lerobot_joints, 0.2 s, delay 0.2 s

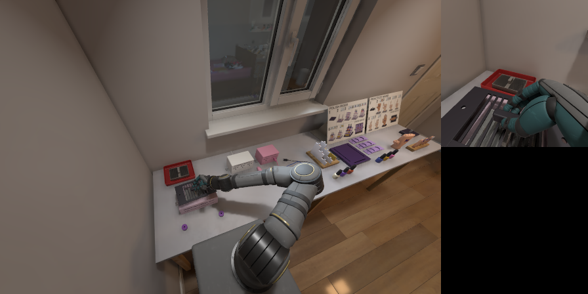R joints 69 78 63 130 25 -19 -58, 452 119 114, 1 64 -77, 100 -1 0, 8, tips 13 28 105, 22 48 106, 7 50 105. Torso joints 582. Base. Camera 17 131 818, 68 -24 -70, -33 -94 0
{"j1.pos": 68.6, "j2.pos": 78.1, "j3.pos": 62.7, "j4.pos": 129.9, "j5.pos": 25.2, "j6.pos": -19.5, "j7.pos": -58.0, "grip.pos": 10, "thumb_x.pos": 12.7, "thumb_y.pos": 28.1, "thumb_z.pos": 104.7, "index_x.pos": 21.6, "index_y.pos": 48.1, "index_z.pos": 105.6, "middle_x.pos": 6.8, "middle_y.pos": 49.6, "middle_z.pos": 105.2, "t1.pos": 582.5, "forward.pos": 0.0, "left.pos": 0.0, "turn_left.pos": 0.0}

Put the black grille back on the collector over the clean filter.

{"j1.pos": 69.0, "j2.pos": 80.7, "j3.pos": 63.1, "j4.pos": 131.2, "j5.pos": 23.8, "j6.pos": -25.1, "j7.pos": -56.5, "grip.pos": 0, "thumb_x.pos": 18.3, "thumb_y.pos": 54.2, "thumb_z.pos": 93.1, "index_x.pos": 17.5, "index_y.pos": 34.2, "index_z.pos": 99.8, "middle_x.pos": 5.0, "middle_y.pos": 37.6, "middle_z.pos": 99.2, "t1.pos": 582.5, "forward.pos": 0.1, "left.pos": 0.1, "turn_left.pos": 0.0}
